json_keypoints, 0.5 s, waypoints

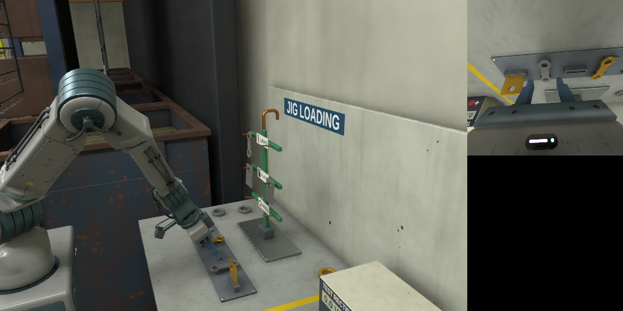R 535 -36 75, 47 -2 -88, 3 100 -1, 46. Base. Camera 274 -911 639, 34 89 -30, 93 -37 -5
{"arm": {"points": [479.2, -33.1, 181.1, 534.3, -68.6, 75.3, 536.4, -2.6, 74.8]}, "base": [0.0, 0.0, 0.000]}

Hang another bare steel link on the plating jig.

{"arm": {"points": [505.2, -33.5, 129.9, 560.2, -65.6, 24.1, 562.5, -7.5, 23.7]}}
